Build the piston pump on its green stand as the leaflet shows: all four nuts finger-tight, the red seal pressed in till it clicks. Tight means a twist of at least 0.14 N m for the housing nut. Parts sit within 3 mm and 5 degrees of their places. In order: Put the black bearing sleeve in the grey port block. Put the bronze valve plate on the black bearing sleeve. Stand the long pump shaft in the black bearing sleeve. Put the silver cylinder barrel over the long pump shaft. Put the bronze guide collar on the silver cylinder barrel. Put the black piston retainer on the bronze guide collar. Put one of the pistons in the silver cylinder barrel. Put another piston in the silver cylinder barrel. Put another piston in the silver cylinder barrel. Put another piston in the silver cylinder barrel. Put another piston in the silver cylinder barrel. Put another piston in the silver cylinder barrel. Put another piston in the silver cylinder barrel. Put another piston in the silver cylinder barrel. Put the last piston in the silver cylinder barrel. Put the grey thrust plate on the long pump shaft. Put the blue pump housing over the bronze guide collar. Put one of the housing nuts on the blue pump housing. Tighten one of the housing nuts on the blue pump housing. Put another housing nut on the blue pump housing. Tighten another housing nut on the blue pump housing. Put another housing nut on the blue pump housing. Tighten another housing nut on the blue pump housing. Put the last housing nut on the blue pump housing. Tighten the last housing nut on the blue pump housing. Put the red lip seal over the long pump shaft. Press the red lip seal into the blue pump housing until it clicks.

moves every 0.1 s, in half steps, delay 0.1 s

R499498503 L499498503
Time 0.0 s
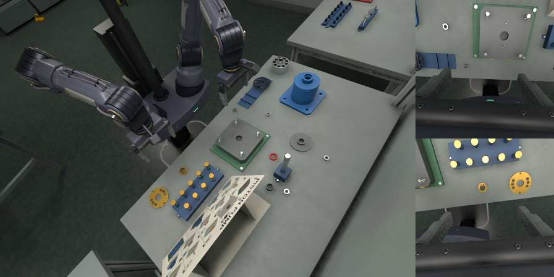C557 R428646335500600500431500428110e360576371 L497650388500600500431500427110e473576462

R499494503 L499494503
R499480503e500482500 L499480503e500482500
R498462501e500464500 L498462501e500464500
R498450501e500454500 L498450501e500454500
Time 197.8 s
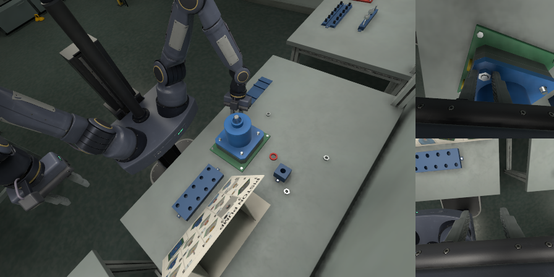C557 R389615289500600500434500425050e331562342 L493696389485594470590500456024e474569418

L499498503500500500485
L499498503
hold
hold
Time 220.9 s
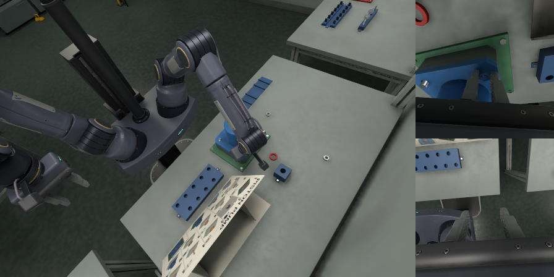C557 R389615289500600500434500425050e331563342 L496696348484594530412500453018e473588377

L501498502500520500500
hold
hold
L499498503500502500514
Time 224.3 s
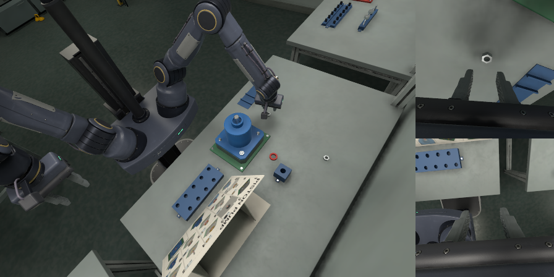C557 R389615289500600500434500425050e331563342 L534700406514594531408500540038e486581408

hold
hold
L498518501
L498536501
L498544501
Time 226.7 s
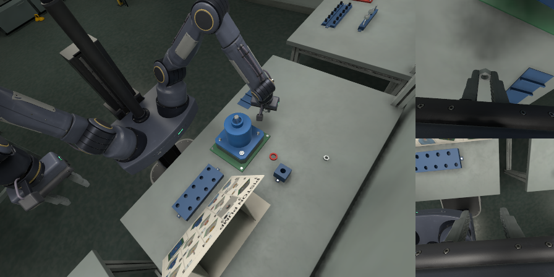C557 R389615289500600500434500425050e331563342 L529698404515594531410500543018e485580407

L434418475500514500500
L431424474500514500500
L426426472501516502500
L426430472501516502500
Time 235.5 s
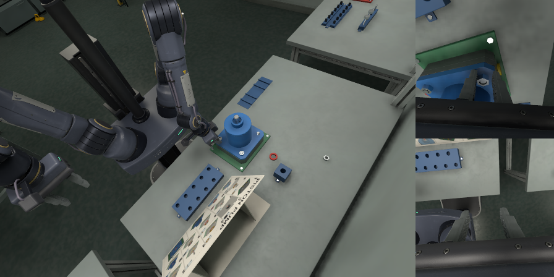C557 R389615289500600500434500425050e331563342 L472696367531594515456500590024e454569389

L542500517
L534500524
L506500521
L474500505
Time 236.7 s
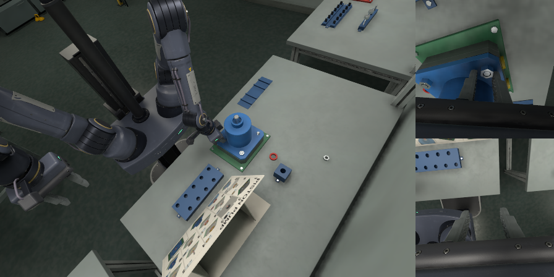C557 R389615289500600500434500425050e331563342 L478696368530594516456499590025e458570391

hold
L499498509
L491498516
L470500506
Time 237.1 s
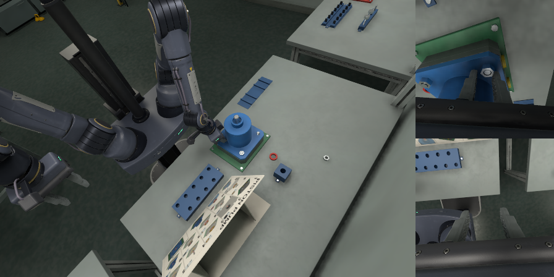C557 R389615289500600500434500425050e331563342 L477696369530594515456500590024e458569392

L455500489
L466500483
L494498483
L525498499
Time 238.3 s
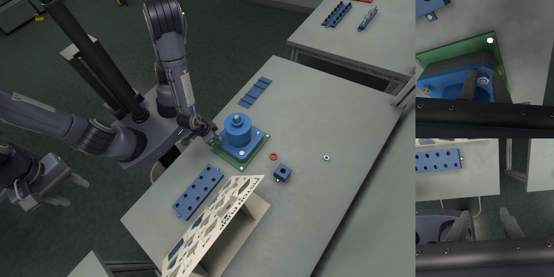C557 R389615289500600500434500425050e331563342 L472696366531594515456500590024e455569389

L544500516
L533500522
L507500521
L472500506
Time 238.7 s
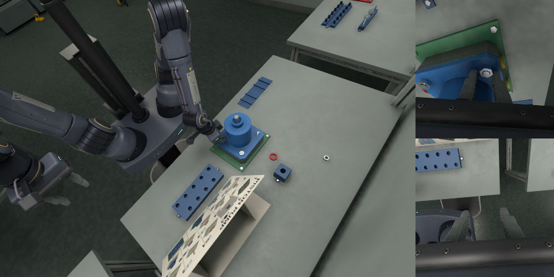C557 R389615289500600500434500425050e331563342 L477696369530594515456500590024e458569391

L454498485
L465498481
L495498485
L525498499
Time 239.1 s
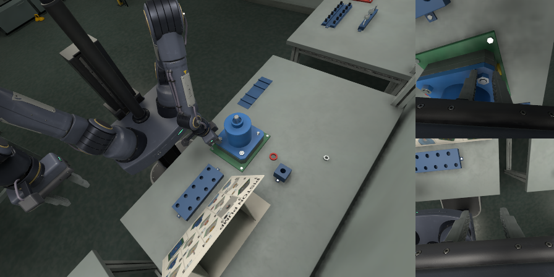C557 R389615289500600500434500425050e331563342 L472696366531594515456500590024e455570389

L542500517
L531498521
L508500523
L475500507
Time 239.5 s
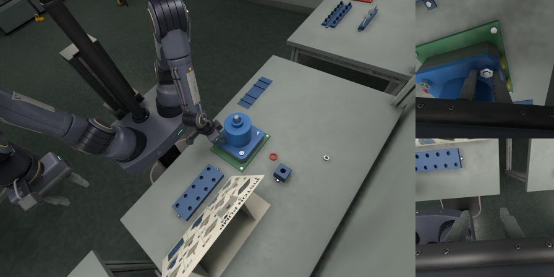C557 R389615289500600500434500425050e331563342 L477696368530594515456500590024e458569391

L455498487
L465498479
L489498481
L525498497
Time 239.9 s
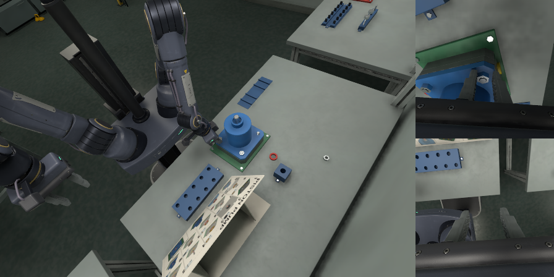C557 R389615289500600500434500425050e331563342 L472696366531594515456500590024e456570389

L542500517
L530500523
L508500523
L477500506
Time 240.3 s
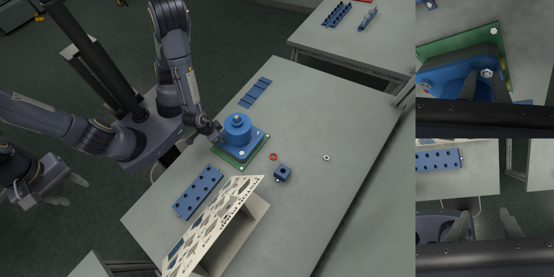C557 R389615289500600500434500425050e331563342 L477696368530594515456500590024e458569392

L455498487
L465498481
L491498482
L525498497
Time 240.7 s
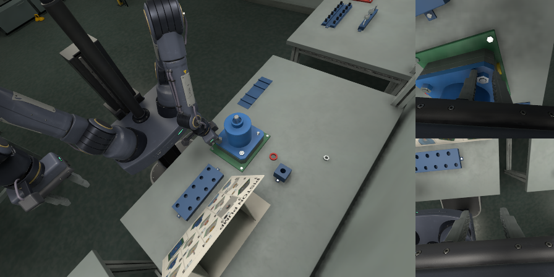C557 R389615289500600500434500425050e331563342 L472696367531594515456500590024e455569389

L542500517
L530500523
L506498523
L472500506
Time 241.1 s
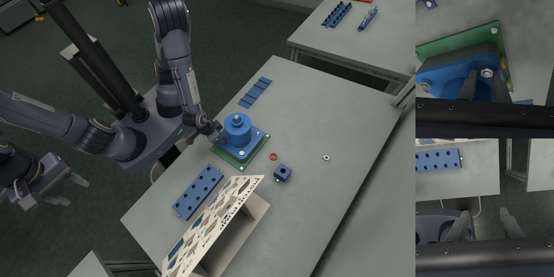C557 R389615289500600500434500425050e331563342 L477696368531594515456500590024e458569391

L455498487
L465498481
L489498481
L522498496
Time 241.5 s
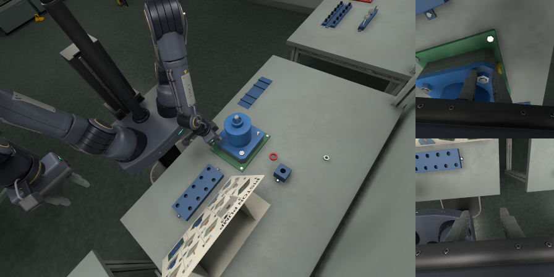C557 R389615289500600500434500425050e331563342 L472696366531594515456500590024e456570389

L542500517
L532500518
L514500514499498498500
L491500503500486500500
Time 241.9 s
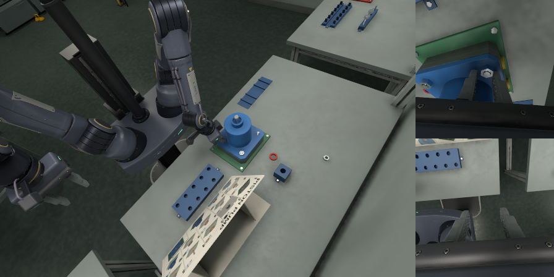C557 R389615289500600500434500425050e331563342 L477696368530594515456500590024e459570391

L477498496500476500500
L482498496500480500500
hold
hold
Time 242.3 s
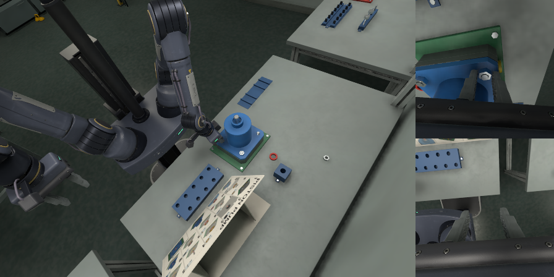C557 R389615289500600500434500425050e331563342 L475696368528594519445500583024e458570390

L499500503500500500485
hold
hold
L501498502
hold
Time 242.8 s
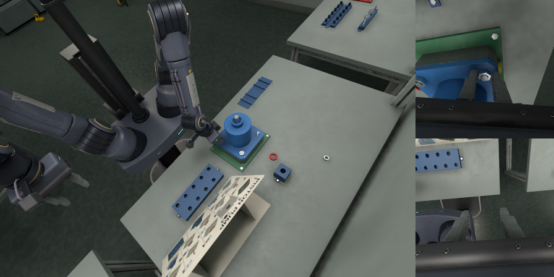C557 R389615289500600500434500425050e331563342 L474696368528594519444500583020e458570389

hold
L499498503500502500500
L501498502500512500500
L501498502499522498500e490494502
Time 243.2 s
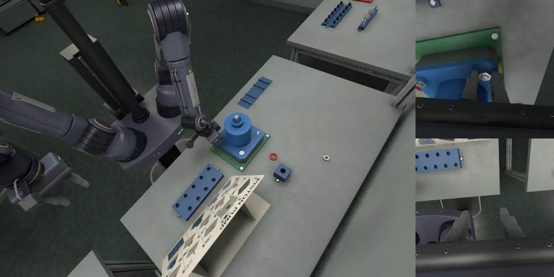C557 R389615289500600500434500425050e331563342 L475696368529594518448499585019e458570390

L501498502497526499500
L498498501500524500500
L498498501500518500500
hold
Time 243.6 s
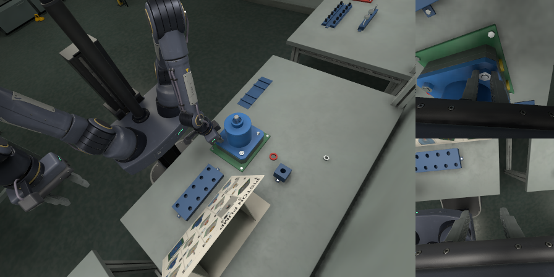C557 R389615289500600500434500425050e331563342 L475696368532594513460500592018e457569390

hold
L499498503500502500514
L499498503500502500512
hold
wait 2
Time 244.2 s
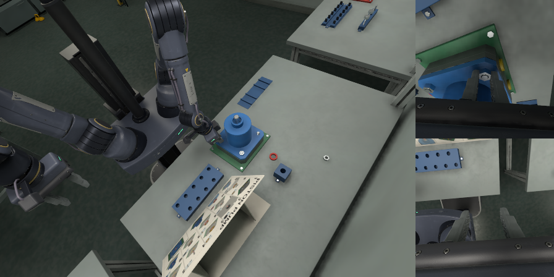C557 R389615289500600500434500425050e331563342 L475696368532594513462500592022e456569390

hold
hold
hold
L493468498
L489434493500502500500
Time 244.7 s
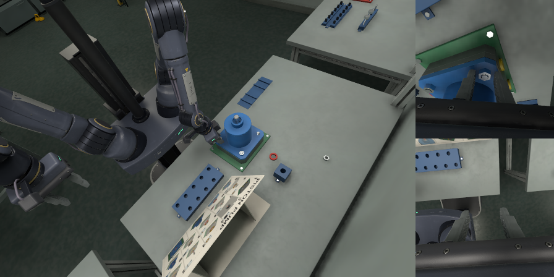C557 R389615289500600500434500425050e331563342 L475696368532594513463500593030e456569391

L490410491
L498402488500504500500
L512400481500508500500
L529404475501510502500
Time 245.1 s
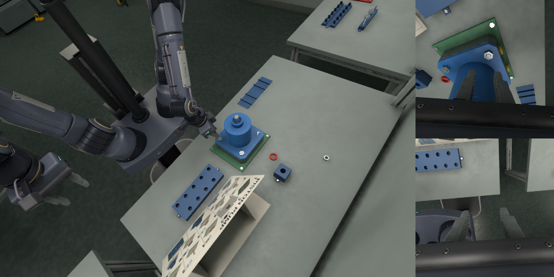C557 R389615289500600500434500425050e331563342 L473676365532594511465501594030e455562407

L553420470501514502500
L574442465500518500500
L589466464501520497500
L600484464501522497500
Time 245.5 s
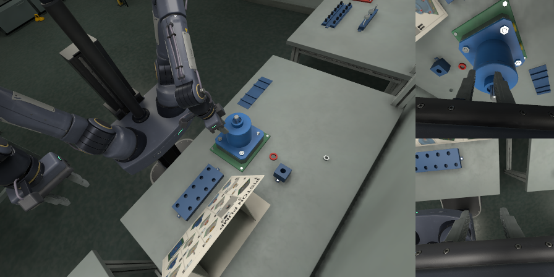C557 R389615289500600500434500425050e331563342 L486661357533594508476500597030e456561417

L600502466500522500500
L599514468498520501508
L602522470499520498500
L598528471499520498500
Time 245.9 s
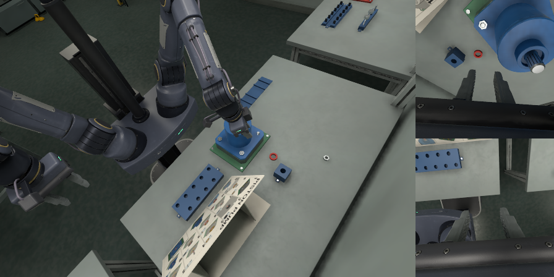C557 R389615289500600500434500425050e331563342 L508662350533594503492500600030e464565412

L594532472497520499500
L597536473497520499500
L597538473499520498500
L597540473499518498500
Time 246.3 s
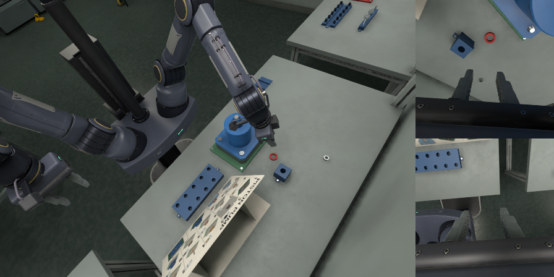C557 R389615289500600500434500425050e331563342 L529669344534594498507500600038e475572405

L593540475497518499500
L594542479497520499500
L595544480499520498500
L594544483499518498500
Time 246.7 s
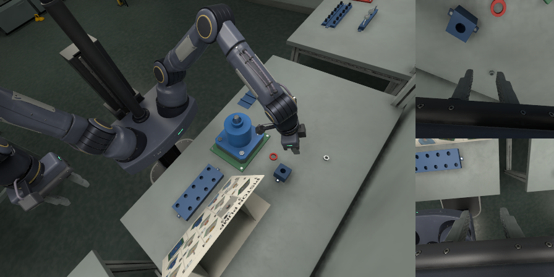C557 R389615289500600500434500425050e331563342 L549678339533594493521500598038e487585400

L593546486498518501500
L592550490498518501500
L587554498499516498500
L577552506499514498500
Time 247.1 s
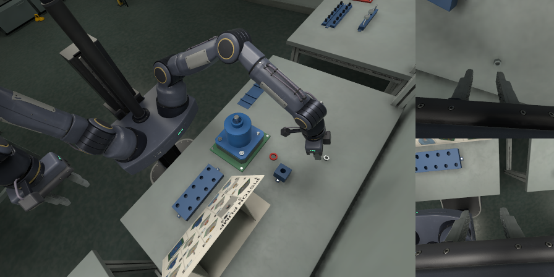C557 R389615289500600500434500425050e331563342 L569689336531594489533500594038e499603396

L562548514497510499500
L543542518497506499500
L525532521499504498500
L510518516
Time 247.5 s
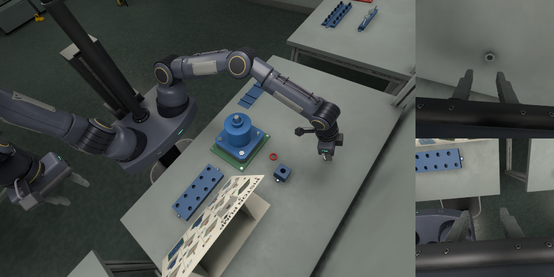C557 R389615289500600500434500425050e331563342 L581699340531594487540500592038e505620395

L502508510
hold
hold
hold
L498516501
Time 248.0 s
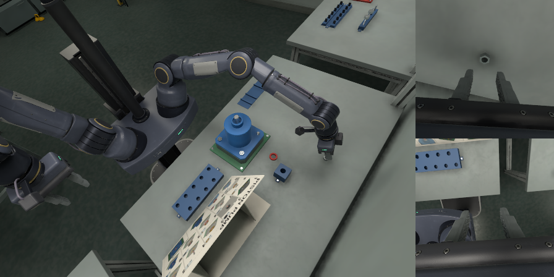C557 R389615289500600500434500425050e331563342 L582701341531594486540500592038e506621396

L498534501
L498544501500502500500
L498538501
L498530501
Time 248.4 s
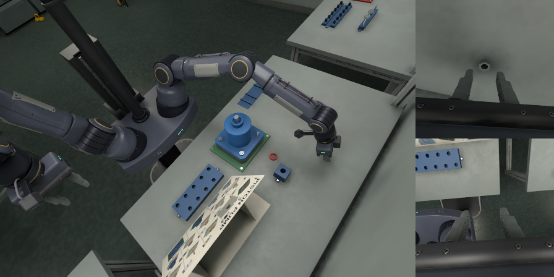C557 R389615289500600500434500425050e331563342 L582707341531594486541500591038e506625396

L500518500
L498508501
hold
hold
